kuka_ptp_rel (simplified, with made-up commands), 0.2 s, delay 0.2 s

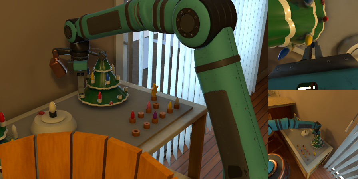R joints -5 21 88 0 71 -57, 847 70 71, 0 0 -100, -88 47 0, 12. Camera -260 656 613, 73 -55 -40, -59 -80 2

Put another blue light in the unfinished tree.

PTP_REL {A1 -0.07, A2 0.00, A3 0.09, A4 -0.01, A5 -0.03, A6 0.08}
GRIP(26.8)
